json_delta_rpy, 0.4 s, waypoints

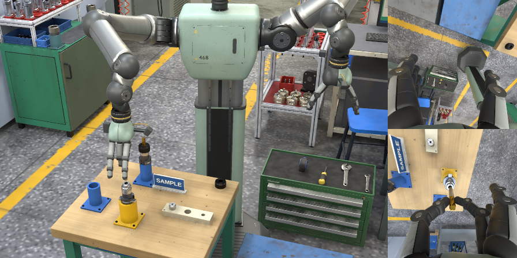R 643 -268 235, 7 -1 -100, 100 -5 7, 6, tips 0 -14 144, 23 78 145, 0 10 146, -23 78 145. L 413 396 334, 0 0 -100, 0 -100 0, 126, tips 0 76 145, 23 -74 147, 0 -74 147, -23 -74 147. Base. Camera 1929 85 1087, -87 -9 -49, -9 100 -2

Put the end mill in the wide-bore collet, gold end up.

{"right": {"position": {"x": -1.1, "y": 1.3, "z": -9.0}, "grip": 0.00, "thumb": {"thumb_x": 0.0, "thumb_y": 11.6, "thumb_z": -4.9}, "index": {"index_x": 0.0, "index_y": -0.4, "index_z": 0.2}, "middle": {"middle_x": 0.0, "middle_y": -16.8, "middle_z": -8.1}, "ring": {"ring_x": 0.0, "ring_y": -0.1, "ring_z": 0.1}}, "left": {"position": {"x": 0.1, "y": 0.1, "z": 0.0}}, "base": {"forward": 0.0, "left": -0.2, "turn_left": 0.0}}
